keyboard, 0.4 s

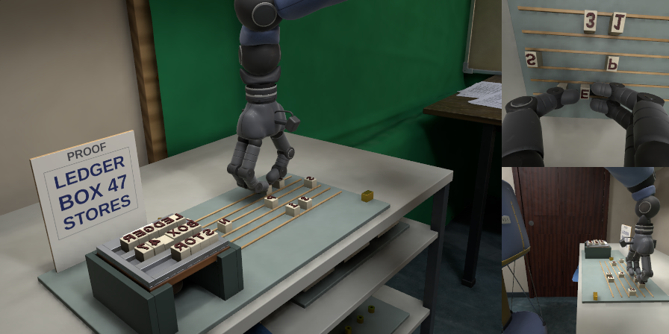R 9 393 895, 0 100 0, -71 0 -71, 17, tips 0 -20 158, 15 19 161, -15 19 161. Base. Camera 421, -2 37 93, 100 5 0

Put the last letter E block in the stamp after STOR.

> x6 thumb 0 6 0 index 0 -5 -1 middle 0 -5 -1
